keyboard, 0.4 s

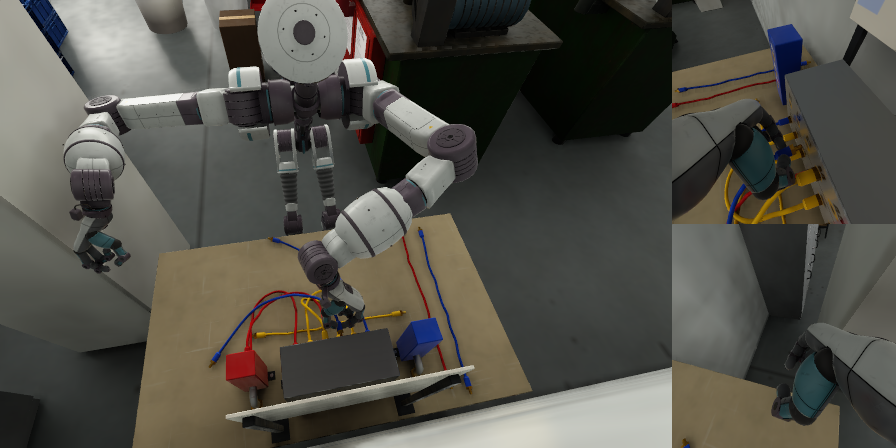R -616 864 415, 44 79 -42, -90 41 -16, 16, tips 24 33 133, 25 84 135, 9 54 93. L 32 934 273, -25 88 -41, -92 -34 -18, 3, tips 26 -41 133, 28 -71 135, 9 -56 77. Base. Camera 1069, 2 83 56, 100 -3 0

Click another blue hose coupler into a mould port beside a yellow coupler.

L> a2 r4 s1 x3
